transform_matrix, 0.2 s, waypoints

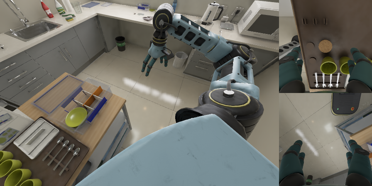R 399 -331 231, 0 0 -100, 0 100 0, 112, tips 19 -66 131, 19 66 131, -19 66 131, -19 -66 131. L 218 461 91, 0 0 -100, 87 50 0, 112, tips 18 69 128, 19 -70 129, -19 -70 129, -19 70 129. Base. Camera 111 -39 577, 46 -31 -83, -55 -83 0
right matrix: -1.000 0.000 -0.002 0.399 0.000 1.000 0.001 -0.331 0.002 0.001 -1.000 0.231; gripper: 0.112; thumb: 0.019 -0.066 0.131; index: 0.019 0.066 0.131; middle: -0.019 0.066 0.131; ring: -0.019 -0.066 0.131
left matrix: -0.496 0.868 0.001 0.218 0.868 0.496 0.001 0.461 0.000 0.001 -1.000 0.091; gripper: 0.112; thumb: 0.018 0.069 0.128; index: 0.019 -0.070 0.129; middle: -0.019 -0.070 0.129; ring: -0.019 0.070 0.129
base: 0.000 0.000 0.000

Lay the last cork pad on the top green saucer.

right matrix: -1.000 0.000 -0.002 0.399 0.000 1.000 0.000 -0.331 0.002 0.000 -1.000 0.231
left matrix: -0.496 0.869 0.001 0.218 0.869 0.496 0.001 0.460 0.000 0.001 -1.000 0.085; gripper: 0.105; thumb: 0.018 0.061 0.131; index: 0.019 -0.059 0.131; middle: -0.019 -0.057 0.131; ring: -0.019 0.059 0.131
